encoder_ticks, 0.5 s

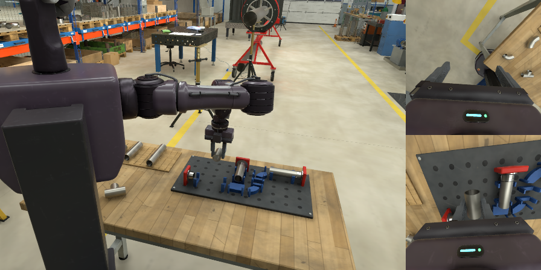R joints 86 110 -99 111 -78 -3 -55, 268 -526 110, 0 0 -100, -57 -83 0, 33. L joints -20 136 22 111 -67 37 136, 441 325 309, 0 0 -100, 0 -100 0, 110. Torso joints 812. Base. Camera -690 -119 713, 85 -30 -44, -32 -95 3
3028,3300,924,3308,1163,2012,1419,33,1819,3595,2303,3311,1283,2472,3599,110,812,0,0,2048

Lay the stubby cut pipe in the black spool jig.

2823,3421,993,3169,1288,2134,1180,23,1814,3590,2313,3307,1271,2470,3594,110,811,0,0,2048
